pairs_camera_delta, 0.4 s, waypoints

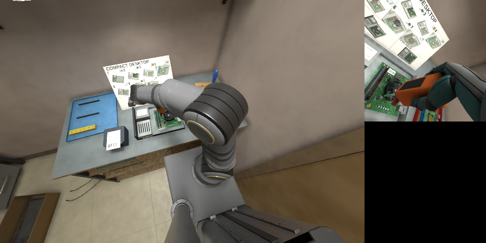R -119 -95 647, 19 50 84, 7 -87 49, 36, tips 13 13 105, 17 62 105, 4 62 105. Base. Camera 744, 0 -50 -86

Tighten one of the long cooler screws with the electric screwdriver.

position x=+0 y=+8 z=+3 grip=-15 thumb thumb_x=+2 thumb_y=+28 thumb_z=-7 index index_x=+0 index_y=-18 index_z=-5 middle middle_x=+0 middle_y=-9 middle_z=-3
